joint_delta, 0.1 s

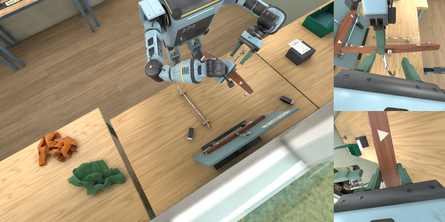R joints 103 27 -63 83 -72 82 -136, 537 -35 235, -13 66 -74, 13 -73 -67, 41. L joints 93 28 -46 106 88 -79 155, 502 17 284, 14 -73 -67, -98 -2 -19, 69. Torso joints 437. Base. Camera 976 -520 1074, -43 9 -90, 44 89 -12

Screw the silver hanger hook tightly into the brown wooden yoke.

R500500500500501500501490 L499498502499499496613500 B500500500
